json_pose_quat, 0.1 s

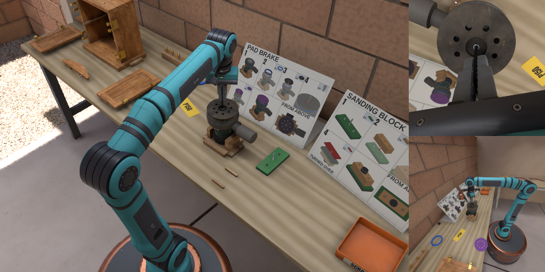R 507 35 247, 0 0 -100, -50 86 0, 5. Base. Camera -327 -559 1084, 54 45 -71, 60 -80 -5
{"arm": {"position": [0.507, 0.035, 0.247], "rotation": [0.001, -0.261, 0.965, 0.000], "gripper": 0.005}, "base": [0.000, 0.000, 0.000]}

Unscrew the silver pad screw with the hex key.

{"arm": {"position": [0.505, 0.037, 0.247], "rotation": [0.001, -0.561, 0.828, 0.001], "gripper": 0.000}}
